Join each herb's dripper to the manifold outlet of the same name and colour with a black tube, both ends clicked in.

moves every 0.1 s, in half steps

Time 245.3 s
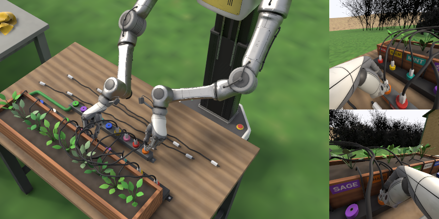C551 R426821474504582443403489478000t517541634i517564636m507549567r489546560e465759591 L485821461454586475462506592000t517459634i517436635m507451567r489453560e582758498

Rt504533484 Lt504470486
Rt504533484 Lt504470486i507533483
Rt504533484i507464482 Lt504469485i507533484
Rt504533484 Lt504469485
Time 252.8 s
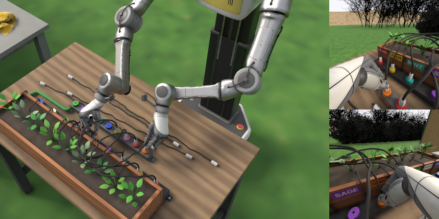C551 R425816474512584447403499477000t516538635i519555635m507547577r489544568e460754590 L485816460450584478462501592000t518453636i517435638m507453577r489456568e585757496

R496514501t502513497 L498516497
R497512500t501513497 L499514498
R498514501t501513497 L500516500
R501516504t501513497 L501518502
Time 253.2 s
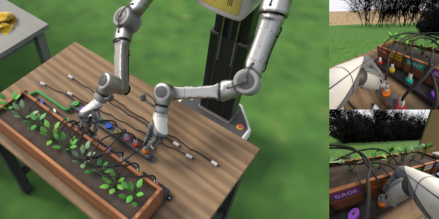C551 R425816473512584448403499477000t516538635i518555635m507547577r489544568e459754590 L485816460451584479462501592000t518453636i517436638m507453577r489456568e585756495

R501518504t501513497 L503520500
Rt501513497
Rt501513497i501490497
Rt501513497
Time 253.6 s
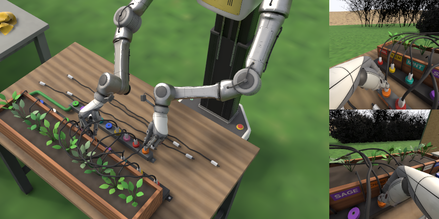C551 R425816473512584447403499477000t517539635i518556636m507547577r489544568e459754590 L485816460450584479462501592000t518453636i517436638m507453577r489456568e585756495

hold
R497516502t501512497 L500518503
Rt501511497i502488496 L501518504
R495516504t501511497 L499518506
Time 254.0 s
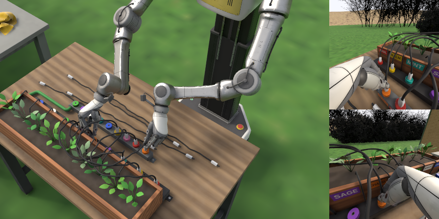C551 R425816473512584448403499477000t517539635i518557636m507547577r489544568e459754590 L485816460451584479462501592000t518453636i517435638m507453577r489456568e585756495

R497518502 L500520507
R497524502 L501524504
R500528503 L502530503
R498534504 L501536502
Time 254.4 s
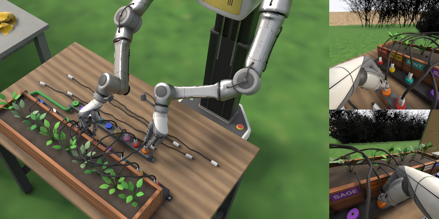C551 R424816473511584447403499477000t517539635i518557636m507547577r489544568e460754590 L485816461450584478462501592000t518453636i517435638m507453577r489456568e585757496

R498538504 L501538502
R498534501 L501540502
R497532502
R497528502 L500530500
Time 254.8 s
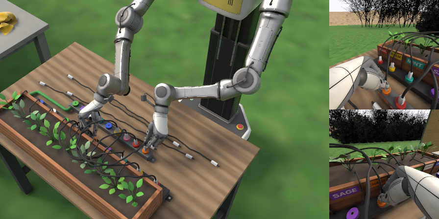C551 R425817473512584447403499477000t517539635i518557636m507547577r489544568e461754589 L485817461450584478462501592000t518454636i517436638m507453577r489456568e585757496

R497524502 L502526499
R497524502 L500524497
hold
R498524504
hold
R498522504 L502522499
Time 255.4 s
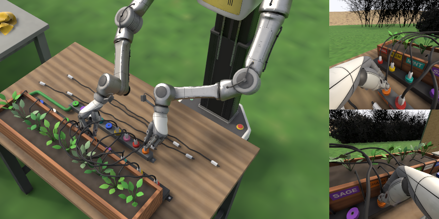C551 R425817473512584447403499477000t517539635i518557636m507547577r489544568e461754590 L485817461450584479462501592000t518454636i517436638m507453577r489456568e585757496

R500510503 L502510499
R501498502 L502498499e501492494
R501494502 L502494499e500492493
R501492502 L503492500e499494496
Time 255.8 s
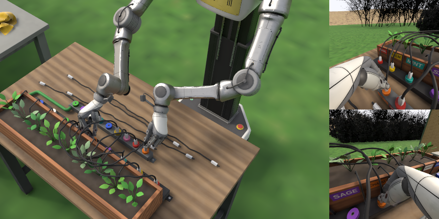C551 R425816473512585448403500478000t517539635i518557636m507547577r489544568e459754591 L485817461451585480462500592000t518454636i517437637m507453577r489456568e585756495

R502492503 L504492502
Rt502513496i502487495 Lt501489496
Rt501514496i502486495m500500499 Lt501489496
R501494504500500500500t502515495i503484494r500500499 Lt501489496
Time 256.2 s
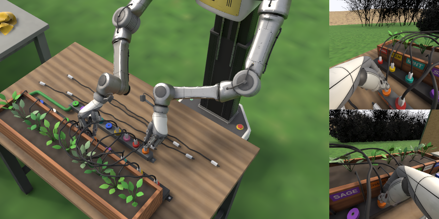C551 R425816473512585448403500478000t517540635i518557636m507547577r489544568e459754591 L485816461451585480462500592000t517455636i517437637m507453577r489456568e586756495

Rt502516495i503483494m500500498
Rt502517494i503482493m500500498r500500498
Rt502518494i503481492m500500498
Rt502520493i503480492m500500497r500501498
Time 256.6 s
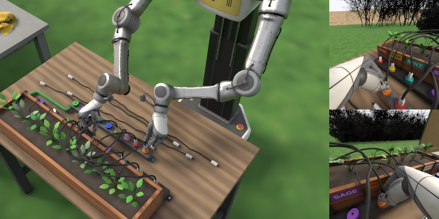C551 R424816473512585449403500478000t517540635i518557636m507547574r489544566e459754591 L485816461451585480462500592000t517455636i517438637m507453577r489456568e586756495

Rt502520493i503479491r500501498 L502492503
Rt502521492i504478491 L504490505
Rt502523492i504476490
Rt503523491i503475489 L504490502
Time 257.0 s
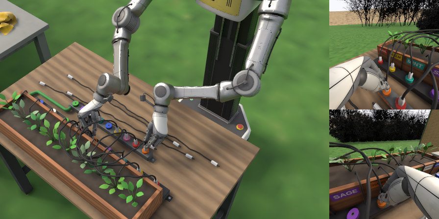C551 R424816473512585449403500478000t517540635i519557636m507547572r489545564e459754592 L485816461451585480462500592000t517455636i517438637m507453577r489456568e586756495

R502496503t503525491i504475489
Rt503526490i504474488 Lt502487496i503515495
Rt503527489i505473487 Lt502486496i503516495m500500499r500500499
Rt503528489i505472487 Lt502485495i503517494
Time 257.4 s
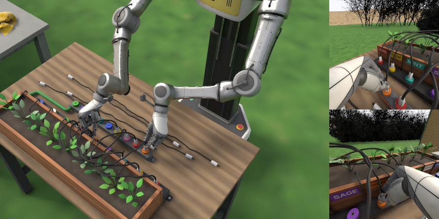C551 R424816473512585449403500478000t517540635i518556636m507547572r489545564e459754591 L485816461451585480462500592000t518455636i517437637m507453577r489456568e586756495

Rt503529488i505471486 Lt502484495i503519494
Rt504530487i506470485 Lt502483494i503520493m500500499
Rt504531486i506469484 Lt502482494i503521493r500499499
Rt504532486i506468484 Lt502481493i504522492m500500499
Rt503526489i505474488m500500501r500500501 Lt501486495i503517494
R501498502t501510496i502492496m500500504r500499504 L504494502t500499498i501506497m500500502r500501502
Rt499495499i499509499m500500507r500499506 Lt498511499i500495498m500500505r500501504
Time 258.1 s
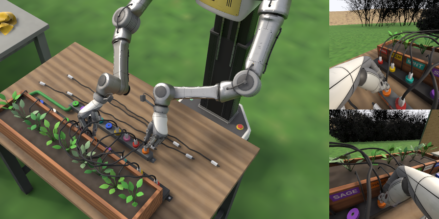C551 R424816473512585449403500478000t517540635i518557636m507547575r489545566e459754591 L485816460451585480462500592000t517457636i517438637m507453576r489456568e586756495

R502496503t499491499i498514499m500500506r500499506 L504492502500500500500t498514498i499492498r500501504
R502492506t498490500i497514499m500500504r500499504 L507492502t498513499i499491499
R500490510t499494500i498509500 L508492504t499506500
R497476517e478488514 L518476507i500499500
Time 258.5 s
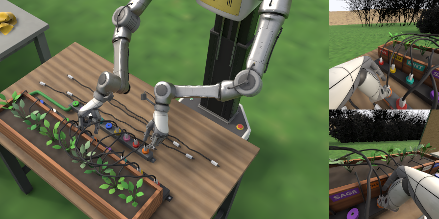C551 R424814474512585448403500478012t515531634i516570635m507547580r489543571e458754592 L486814461451585480462500592013t515470634i516429635m507452580r489457571e587756494

R493456528e464482529 L528456512
R491430541i500500501 L540432518
R492412553 L549414524e543480471
R492402560503498500500i500498500 L555408524e545476467
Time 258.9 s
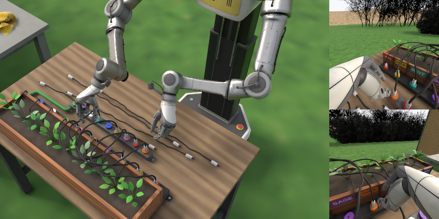C551 R422800483511585448402499478013t515530634i516572636m507547580r489543572e449750602 L494799464451585480462500592012t515469634i516430635m507453580r489457571e595754490

R492406560 L555410522500502497500t501498500i500499501e540474471
R501418556508496504500t500501500i500498500 L551434515499504488500i500499500e531476475
R514432549516492508500t501510498i502490498m500500499r500500498 L545462504497508480500t501491498i501507498m500500499r500500499e519474479
R526448546525490514500t500501500i500499500m500500501r501500500 L540494498497512472500t500499500i500502500m499500500r500500501e510474480
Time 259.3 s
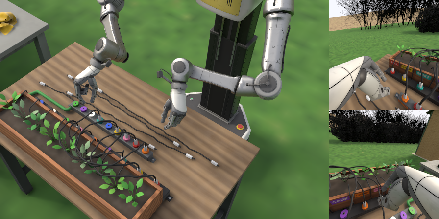C551 R423784495509589455403497474004t516535633i517565635m507547579r489543571e440742613 L505788467459589480466505594005t516464634i517433634m507453579r489457571e602749484

R535460544529490516500t500505499i500495499m499500500 L536512491498516467500r500500501
R536468546530488518500t499497501i499504501m500500501r500500501 L535520490499516464500t499504501i499498501
R530474552531488519500 L536522489496516464500
R526480556533488518500e483466500 L536522491496518464500t500501500
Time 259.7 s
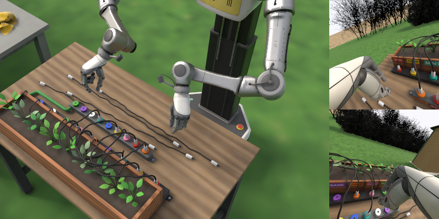C551 R429778505499597475407490466008t516533634i517568635m507547580r489543571e435735615 L513793464480596482480514597009t516467635i516431635m506453580r489457572e604744481

R522486558533488518500e483466500 L534522492496518464500
R521486559533486518500e484466502 L533522491496516464500
R519488560533488518500 L534524492496516464500
R518496559531488519500 L534522492497518465500
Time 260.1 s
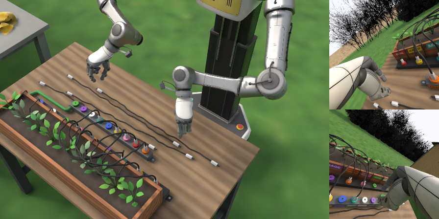C551 R432776518487599496411487455008t516533634i517568635m507547581r489543571e432729617 L520798462503598480497520598010t516468634i516431635m506453580r489457572e603740479

R514506554531488519500 L536522491497518465500e493480490
R509524546533488518500 L536524491497516465500e489482491
R501542536533488518500 L534526492496516464500
R496554532531488519500 L534526492496516464500
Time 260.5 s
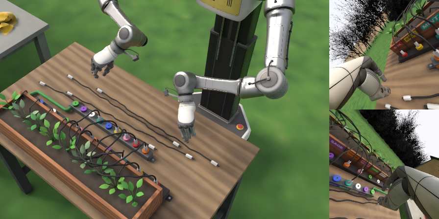C551 R432782528473595516418486445008t516533634i517568635m507547581r489543571e432728616 L528803460526593475514522597010t516468634i516431635m506453580r489457572e602737477

R495556531531488519500 L534526492496516464500
R496558532531490519500e510512480 L534526492497516465500
R496558532530490520500e510512480 L534526492497518465500
R495558531529488519500e512516479 L535526494497518465500
